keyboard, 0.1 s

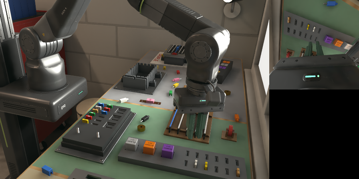R 153 378 535, 0 100 0, -99 0 -13, 13. Base. Camera 466, 0 43 90, 100 0 0

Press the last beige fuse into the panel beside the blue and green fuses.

> d23 f2 s16 e9
